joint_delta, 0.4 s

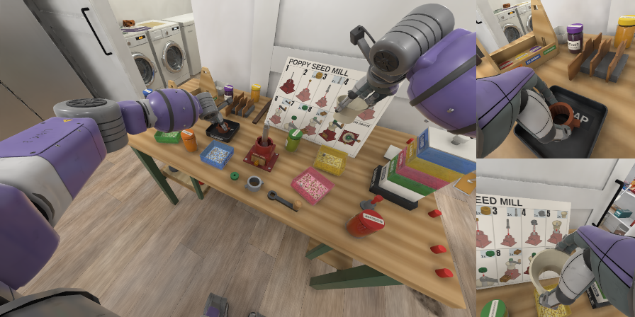R joints 103 34 -71 91 44 -93 102, 637 -153 253, 25 23 -94, 69 -73 0, 71, tips 15 6 124, 24 94 125, 7 89 125, -11 43 56. L joints 92 40 -90 66 42 -48 99, 684 286 41, 26 -27 -93, -71 -70 0, 27, tips 19 -18 124, 15 -74 125, 6 -45 63, -10 -44 55. Torso joints 476. Base. Head 18 49. Camera 138 25 502, 62 21 -76, 31 -95 0

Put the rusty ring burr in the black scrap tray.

R500500500500500500500485t502530497i499481501m499485498r500500500 L494496501491496507501485t500473493i503526492m500500500r500501500 B500500500
